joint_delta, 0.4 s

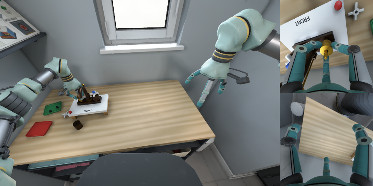R joints 105 54 -83 110 -123 133 100, 439 -282 321, 0 0 -100, 0 100 0, 142, tips 0 -82 147, 71 41 147, -71 41 147. L joints 77 43 -71 56 -138 112 83, 606 410 122, 0 -4 -100, -32 95 -4, 30, tips 0 24 146, 20 -11 146, -20 -12 146. Torso joints 428. Base. Camera 109 -1 627, 72 -1 -69, -1 -100 0

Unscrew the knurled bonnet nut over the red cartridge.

L518507456504546472238501t500501501i498500499m499501500 B500500500
